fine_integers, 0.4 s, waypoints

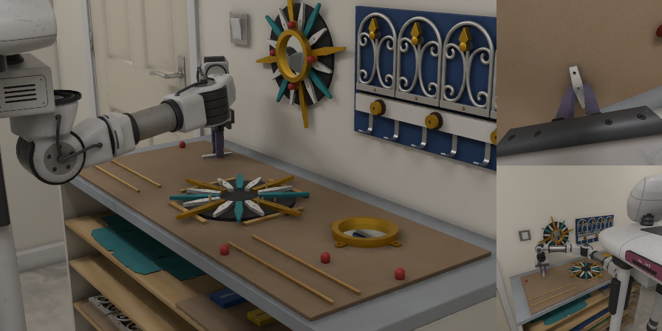R 744 409 23, 0 0 -100, 10 100 0, 18. Base. Camera 9 -1400 569, 40 87 -29, 91 -42 -3
74419,40905,2284,1537,31376,-12,1757,0,0,0

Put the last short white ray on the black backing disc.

74216,38159,5455,2153,31341,-9,0,7,-9,-5
